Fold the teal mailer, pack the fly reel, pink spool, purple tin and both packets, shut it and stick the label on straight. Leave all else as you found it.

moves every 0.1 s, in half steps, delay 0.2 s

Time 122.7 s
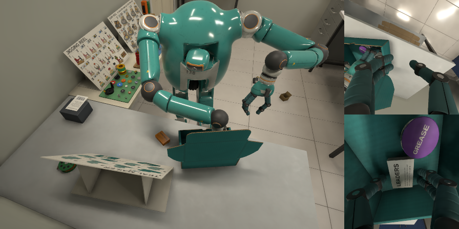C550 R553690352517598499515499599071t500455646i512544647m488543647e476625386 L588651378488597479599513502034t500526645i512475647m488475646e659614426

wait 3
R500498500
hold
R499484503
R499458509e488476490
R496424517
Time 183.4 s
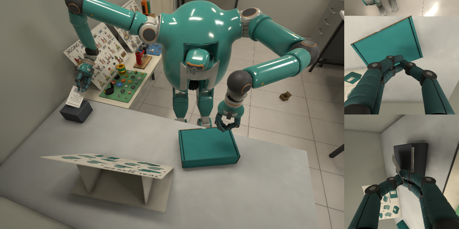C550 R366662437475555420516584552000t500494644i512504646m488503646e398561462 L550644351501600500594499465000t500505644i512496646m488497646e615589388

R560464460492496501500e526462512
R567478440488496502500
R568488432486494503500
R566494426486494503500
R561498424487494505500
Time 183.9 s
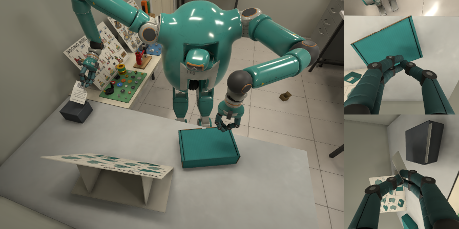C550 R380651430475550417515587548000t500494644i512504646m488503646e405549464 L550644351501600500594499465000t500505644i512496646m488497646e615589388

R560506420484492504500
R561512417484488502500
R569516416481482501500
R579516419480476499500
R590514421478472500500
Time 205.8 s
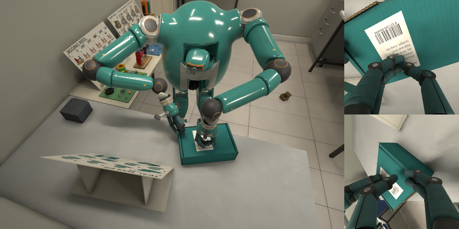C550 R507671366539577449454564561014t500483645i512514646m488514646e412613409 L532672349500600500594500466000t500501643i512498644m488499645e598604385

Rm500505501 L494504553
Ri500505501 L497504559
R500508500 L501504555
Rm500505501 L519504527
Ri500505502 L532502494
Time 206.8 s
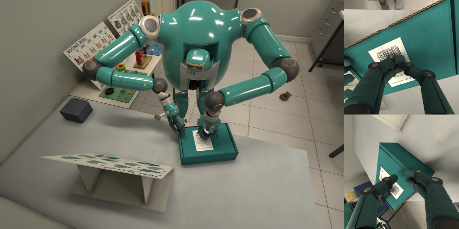C550 R507671365539577449454564561015t500483645i512515646m488516647e412613409 L536673357500600500594500466000t500501643i512498644m488499645e605604386

L471504464t500494496i500504498m500505498
L459504483t500486492i500511495m500511495
Ri500506502 L454504502t500484491i500512494m500512494
L466504528t500484491m500512494
L482504549
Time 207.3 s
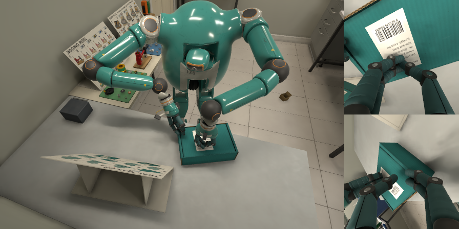C550 R507671365539577449454564561015t500483645i512515646m488516647e412613409 L530672348500600500594500466000t500502643i512498644m488500644e596604385

L494504558
Ri500507502 L496504557
Rm500506501 L495504549e511496500
L495504538
L498502522
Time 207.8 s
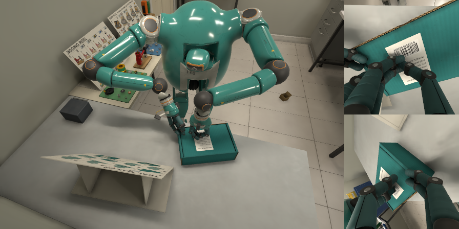C550 R507671365539577449454564561015t500483645i512515646m488516647e412613409 L526673361500600499594500466000t500502643i512499644m488500644e597605385

Ri500507503
hold
hold
L499490498
L499478498
L499464498
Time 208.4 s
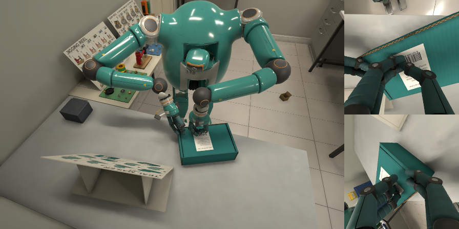C550 R507671365539577449454564561015t500483645i512515647m488516647e412613409 L526673365500600500594500466000t500502643i512499644m488500644e598604385

R498508501i500508502m500505501 L499458498
R498498501 L499460498t500490495i500507497m500508496
R498484501 L502466499t500497498i500501499m500502499
R498466501m500502500 L500472500t500503501i500497501m500498501
R498454501i500499499m500497499 L500478500i500497501m500498501
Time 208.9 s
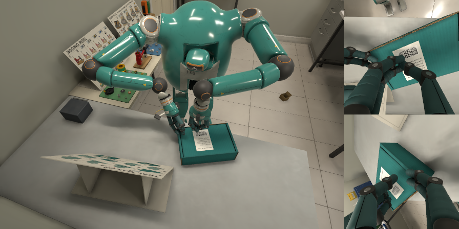C550 R507670366539577449454564562019t500483645i512519648m488519647e412612409 L526663365500600500594500466000t500502643i512498645m488500645e598600385

R498468501i500495498m500496499 L500490500
Ri500494498 L500498500t500501500i500498501m500499500
Rm500498500
Lt500502500m500498500
hold
hold
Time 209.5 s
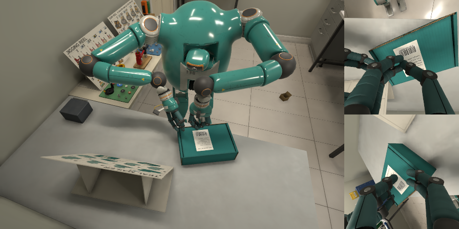C550 R506663365539577449454564561016t500483645i512517647m488517647e411607409 L526659365500600500594500466000t500504643i512496646m488498645e599597385

R501502502
L500504500
hold
Li500501500m500499501
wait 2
R491496504505512496500t500491500i500508500m500508500 L520498507498500501500t500503501i500498500m500497501
R479492508512524493500t500485500i500514500m500514500 L544494515497500503500t500513502i500488501m500487502
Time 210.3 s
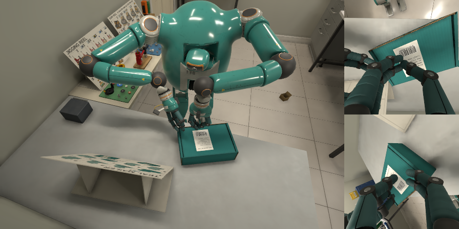C550 R506663366539577449454564561016t500483645i512517647m488516647e411607409 L526660365500600500594500466000t500506643i512495646m488496646e599597385

R470486511519536489500 L568490521495498504500t500521502i500483501m500478501
R462482512525546486500 L585488526495498504500t500524501i500480500m500479500
R458480514526550484500 L590488528495498504500i500482500m500482499e599484531
R458478514528550483500 L592488529496498506500i500488500
R458480514528550483500 L590488530496500506500t500503500m500494500
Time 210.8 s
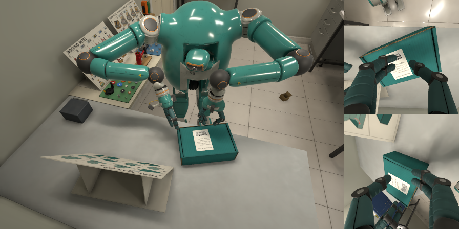C550 R499660368531581451481556581044t500469645i512530647m488530647e408605412 L541657370497600496594502467033t500527645i512479647m488477647e614596388

R458480514527548486500 L590488528495500504500
R458480514527548486500 L587488527495498504500
R459480511525546486500 L590488528495498504500t500499500m500501500
R471486509519534489500 L590488528495500504500
R482492504512522493500 L583490527495500504500
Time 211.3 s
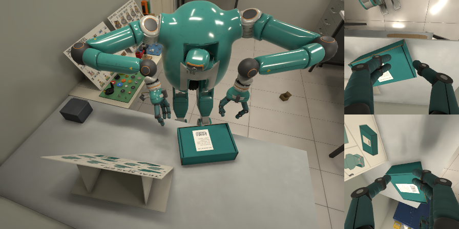C550 R487654372522589460529534590045t500468645i512531647m488530647e403598418 L566654377492599490595505468046t500533645i512470647m488469647e640592402

R490496502 L563492519
R496498500502504499500 L543494512498498501500
L519496506
L505500502500500500500
hold
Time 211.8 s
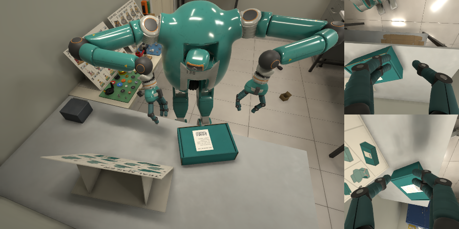C550 R483653373521591464543525587045t500468645i512531647m488530647e401594421 L583652383489598486595506468045t500532645i512470647m488470647e657587420

hold
hold
hold
hold
hold
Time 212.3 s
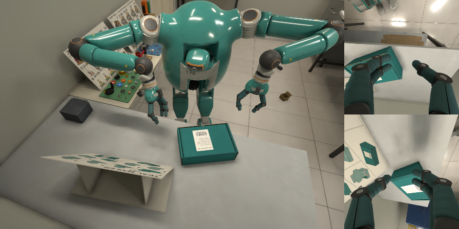C550 R483653373521591464543525587045t500468645i512531647m488530647e401594421 L583652383489598487595506468045t500532645i512470647m488470647e658587421

hold
hold
hold
hold
hold
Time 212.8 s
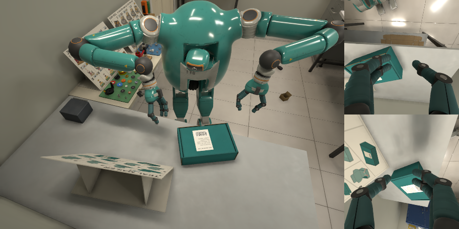C550 R483653373521591464543525587045t500468645i512531647m488530647e401594421 L583652383489598487595506468045t500532645i512470647m488470647e658587421

done
